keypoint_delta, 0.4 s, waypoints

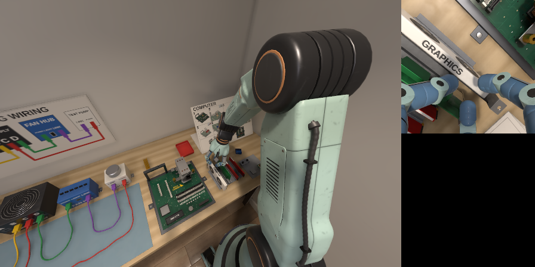R 70 591 389, -18 98 -10, -66 -5 75, 24, tips 0 -20 146, 17 10 146, -17 10 146. Base. Camera 697, 0 70 71, 100 0 0

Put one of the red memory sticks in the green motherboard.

R542496496536505542515504482i499500500m500500500 B500500500
